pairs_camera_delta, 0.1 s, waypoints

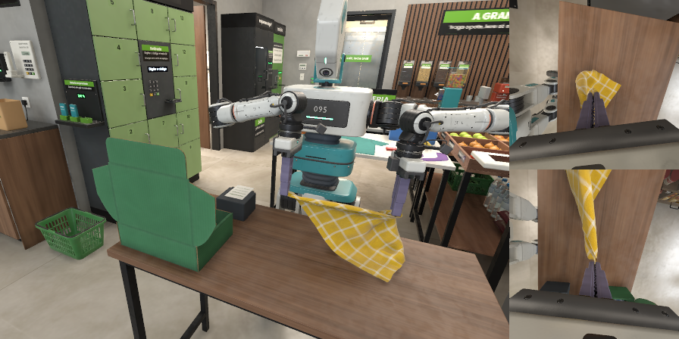R 91 63 827, -6 96 28, -40 24 -89, 2. L 412 120 802, -5 95 30, -14 29 -95, 3. Base. Camera 558, 2 -93 -36

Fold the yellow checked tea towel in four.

R: position x=+0 y=+4 z=+19 rotation rx=+2.0 ry=+0.5 rz=-0.4 grip=-1 | L: position x=+1 y=+11 z=+27 rotation rx=-0.7 ry=-0.1 rz=+0.1 grip=+3 | base forward=+0 left=+0 turn_left=+0.0
